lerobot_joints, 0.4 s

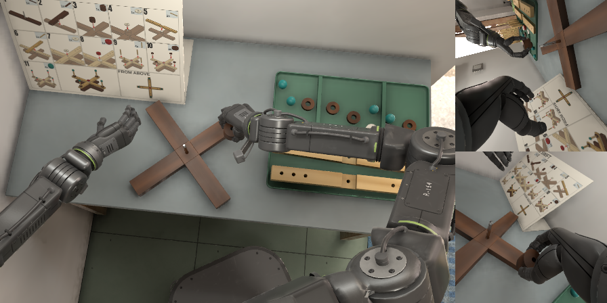R joints 36 52 -72 107 25 -44 62, 470 -166 105, -3 17 -99, 98 18 0, 29, tips 14 19 104, 18 59 105, 3 62 105, -11 56 102, -23 57 91. L joints 63 41 -99 89 63 2 -67, 578 63 175, 83 -21 -51, 26 97 2, 49, tips 13 -8 104, 18 -70 106, 3 -70 105, -10 -71 102, -23 -73 91. Torso joints 856. Base. Camera 186 -37 1130, 23 -10 -97, -40 -92 0
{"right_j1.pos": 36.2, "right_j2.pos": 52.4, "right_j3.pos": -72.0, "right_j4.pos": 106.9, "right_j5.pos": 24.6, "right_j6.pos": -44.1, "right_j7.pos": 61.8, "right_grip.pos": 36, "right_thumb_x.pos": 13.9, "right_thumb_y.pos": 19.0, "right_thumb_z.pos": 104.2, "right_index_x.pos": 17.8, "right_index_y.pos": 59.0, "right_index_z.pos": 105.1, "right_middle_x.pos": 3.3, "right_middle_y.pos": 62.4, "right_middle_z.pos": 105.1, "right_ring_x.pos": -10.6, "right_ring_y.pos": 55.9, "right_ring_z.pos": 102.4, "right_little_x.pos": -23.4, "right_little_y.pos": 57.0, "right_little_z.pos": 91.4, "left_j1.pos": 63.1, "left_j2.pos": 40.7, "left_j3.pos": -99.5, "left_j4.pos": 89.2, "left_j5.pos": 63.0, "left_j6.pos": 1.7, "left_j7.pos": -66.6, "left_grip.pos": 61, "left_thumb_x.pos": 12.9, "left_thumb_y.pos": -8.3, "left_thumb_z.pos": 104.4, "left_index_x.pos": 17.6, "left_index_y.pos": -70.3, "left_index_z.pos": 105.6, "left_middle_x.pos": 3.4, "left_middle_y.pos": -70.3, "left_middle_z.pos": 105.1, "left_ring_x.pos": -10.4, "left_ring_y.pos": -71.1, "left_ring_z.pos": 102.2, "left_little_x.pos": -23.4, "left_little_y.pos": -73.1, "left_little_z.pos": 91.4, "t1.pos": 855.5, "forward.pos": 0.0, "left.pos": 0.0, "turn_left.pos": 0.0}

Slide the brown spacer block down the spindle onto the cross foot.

{"right_j1.pos": 41.9, "right_j2.pos": 38.0, "right_j3.pos": -73.6, "right_j4.pos": 105.5, "right_j5.pos": 24.2, "right_j6.pos": -55.5, "right_j7.pos": 61.7, "right_grip.pos": 18, "right_thumb_x.pos": 13.2, "right_thumb_y.pos": 36.3, "right_thumb_z.pos": 99.8, "right_index_x.pos": 17.2, "right_index_y.pos": 49.3, "right_index_z.pos": 103.2, "right_middle_x.pos": 3.9, "right_middle_y.pos": 53.4, "right_middle_z.pos": 102.3, "right_ring_x.pos": -10.0, "right_ring_y.pos": 52.9, "right_ring_z.pos": 101.9, "right_little_x.pos": -23.5, "right_little_y.pos": 56.8, "right_little_z.pos": 91.4, "left_j1.pos": 63.2, "left_j2.pos": 40.7, "left_j3.pos": -99.5, "left_j4.pos": 89.3, "left_j5.pos": 63.1, "left_j6.pos": 1.7, "left_j7.pos": -66.6, "left_grip.pos": 61, "left_thumb_x.pos": 13.0, "left_thumb_y.pos": -8.0, "left_thumb_z.pos": 104.4, "left_index_x.pos": 17.6, "left_index_y.pos": -70.5, "left_index_z.pos": 105.6, "left_middle_x.pos": 3.4, "left_middle_y.pos": -70.2, "left_middle_z.pos": 105.0, "left_ring_x.pos": -10.4, "left_ring_y.pos": -70.9, "left_ring_z.pos": 102.2, "left_little_x.pos": -23.4, "left_little_y.pos": -73.1, "left_little_z.pos": 91.4, "t1.pos": 855.4, "forward.pos": 0.0, "left.pos": -0.1, "turn_left.pos": 0.0}
